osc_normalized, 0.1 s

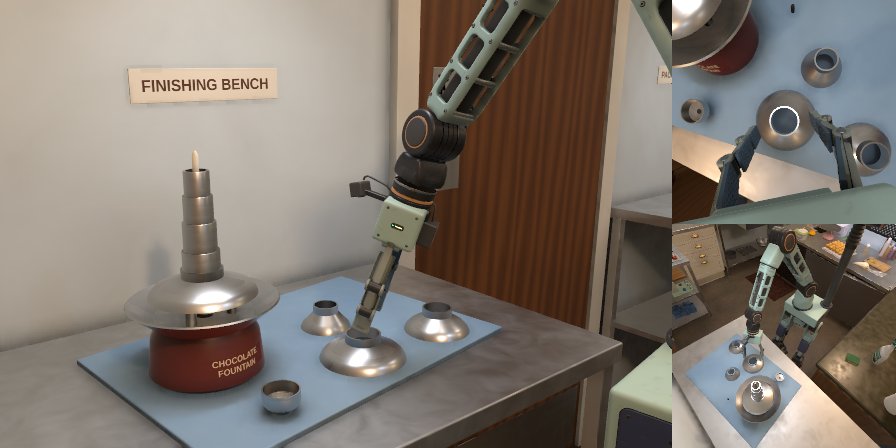R 524 -8 89, 28 16 -95, 49 -87 0, 86. Base. Camera -83 669 444, 69 -69 -24, -71 -71 -1

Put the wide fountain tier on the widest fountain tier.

[0.013, 0.009, -0.041, 0.000, 0.000, 0.000, -0.04, 0.000, 0.000, 0.000]
